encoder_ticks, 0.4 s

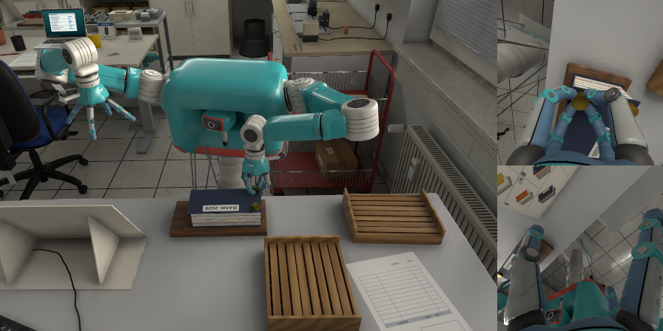R joints 101 84 -57 115 -57 108 51, 357 -301 1063, -1 2 -100, -98 -19 1, 126, tips 0 -72 124, 96 0 109, 0 72 124, -96 0 109. L joints 96 57 -83 135 -86 78 168, 320 154 844, 1 1 -100, 33 94 1, 18, tips 0 16 122, 16 0 122, 0 -16 122, -16 0 122. Torso joints 321. Base. Camera 1230 325 1583, -80 -17 -57, -19 98 -2
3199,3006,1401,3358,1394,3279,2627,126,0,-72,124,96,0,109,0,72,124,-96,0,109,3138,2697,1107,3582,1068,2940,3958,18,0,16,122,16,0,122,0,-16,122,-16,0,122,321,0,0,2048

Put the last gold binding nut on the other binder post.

3199,3006,1401,3358,1394,3279,2626,126,0,-72,124,96,0,108,0,72,124,-95,0,109,3134,2697,1113,3580,1068,2944,3847,3,0,5,116,-1,1,113,3,0,114,-1,1,114,321,0,0,2048
